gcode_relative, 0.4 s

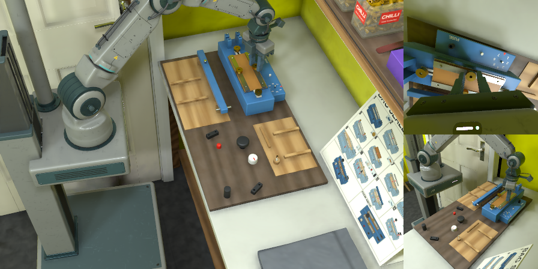R 643 177 107, -1 0 -100, 47 -88 0, 28. Camera 217 -1179 1383, 11 64 -76, 98 -17 0

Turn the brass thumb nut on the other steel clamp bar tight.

G91 G1 X-0.2 Y-0.6 Z0.7 A0.0 B0.0 C13.0 S28.2
